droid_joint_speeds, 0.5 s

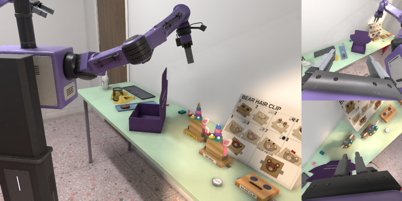R joints 59 125 137 92 52 125 17, 239 -694 432, 4 -26 -96, -100 -6 -2, 23. L joints 135 58 88 97 129 79 -61, 435 111 638, 18 -87 -47, -98 -12 -15, 94. Torso joints 755. Base. Camera -942 -673 647, 93 13 -34, 14 -99 0

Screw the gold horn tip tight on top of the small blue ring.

[0.01, 0.01, 0.00, 0.01, 0.00, 0.00, 0.00, 0.76, 0.01, 0.02, 0.00, 0.01, 0.00, 0.01, 0.00, 0.00, 0.000, 0.255, 0.027, 0.439]
